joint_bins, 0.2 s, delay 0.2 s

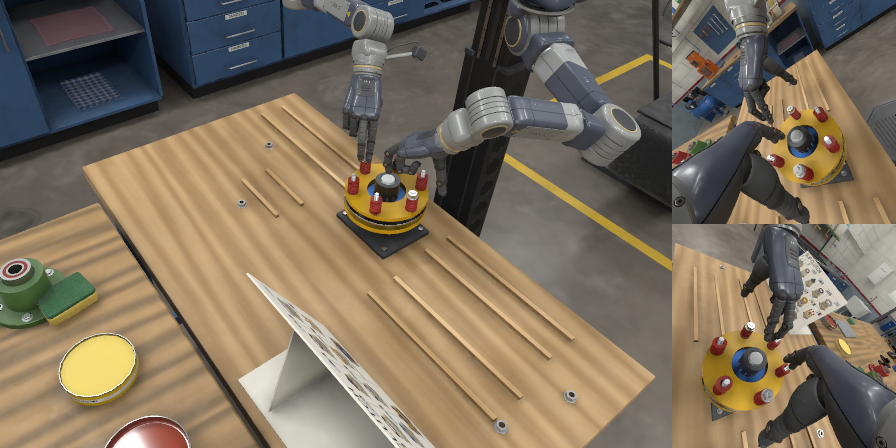R joints 5 90 -85 87 66 -65 40, 469 137 195, 0 0 -100, 69 72 0, 96, tips 15 -12 123, 23 105 125, 6 102 126, -10 40 66, -22 39 59. L joints 68 76 -70 86 105 -88 -55, 466 290 195, 0 -1 -100, -29 96 0, 96, tips 15 12 123, 23 -104 125, 7 -106 125, -10 -40 66, -21 -39 60. Torso joints 622. Base. Camera 1129 872 896, -45 -56 -70, -80 59 4

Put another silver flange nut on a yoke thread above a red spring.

125 128 127 125 128 128 128 255 128 128 128 128 128 128 128 128 128 128 128 128 128 128 128 129 127 128 126 128 127 125 255 128 128 128 128 128 128 128 128 128 128 128 128 128 128 128 128 130 140 136
